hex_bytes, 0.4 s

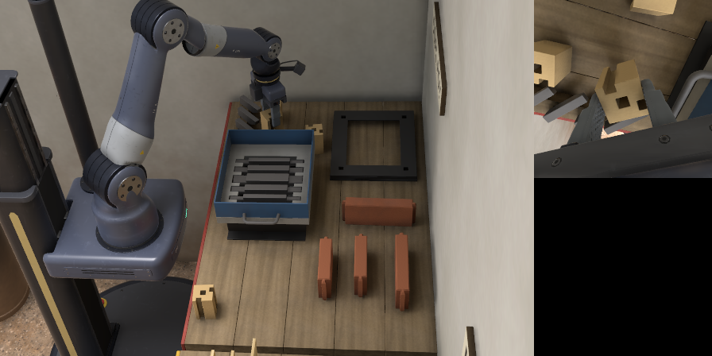R -97 1353 1628, 1 100 0, 45 0 -89, 44. Base. Camera 1465, -6 69 72, 100 8 0

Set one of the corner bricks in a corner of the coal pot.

69D8B239F7FE805991B11800800800
